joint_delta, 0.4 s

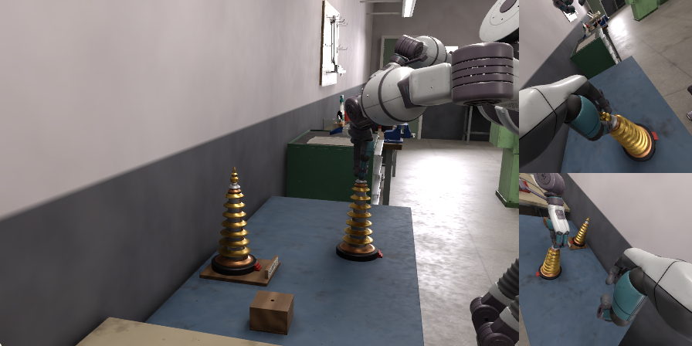R joints 149 74 -104 138 92 -64 35, 507 -194 470, 2 2 -100, 83 55 3, 13, tips 24 35 133, 26 81 136, 9 54 93. L joints 132 63 -117 125 111 -42 -31, 545 149 282, 1 -3 -100, -17 99 -3, 13, tips 21 -42 152, 34 -77 154, 8 -73 154. Torso joints 485. Base. Camera 464 1707 603, 26 -94 -21, -96 -26 1

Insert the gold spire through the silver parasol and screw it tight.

R504501503501504498500501t500500500i500500500m500500500 L427417585383703264056487t502483494i498510497m500508497 T498 B500500500
